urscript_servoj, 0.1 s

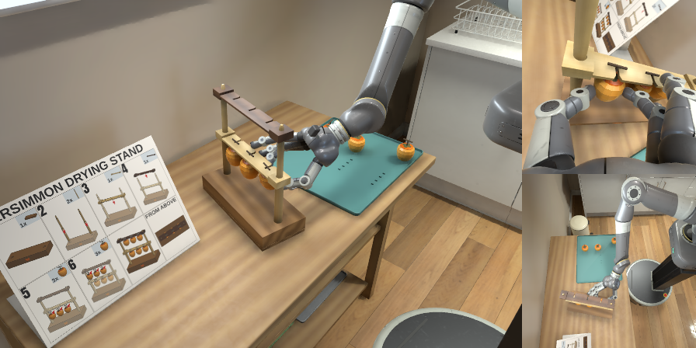R joints 13 73 32 117 -32 -42 46, 538 348 956, 37 77 -53, 92 -21 34, 44, tips 0 -34 175, 30 94 177, 0 33 178, -30 94 176. Torso joints 976. Camera -125 995 1622, 61 -54 -58, -66 -75 1
servoj([0.2288, 1.2751, 0.5615, 2.0357, -0.5666, -0.7321, 0.8084])
rq_move(181)
set_thumb([0.000, -0.034, 0.175])
set_index([0.030, 0.094, 0.177])
set_middle([0.000, 0.033, 0.178])
set_ring([-0.030, 0.094, 0.176])
set_torso([0.976])

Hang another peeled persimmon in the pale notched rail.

servoj([0.2224, 1.2822, 0.5616, 2.0276, -0.5610, -0.7333, 0.8056])
rq_move(206)
set_thumb([0.000, -0.027, 0.174])
set_index([0.030, 0.095, 0.176])
set_middle([0.000, 0.023, 0.175])
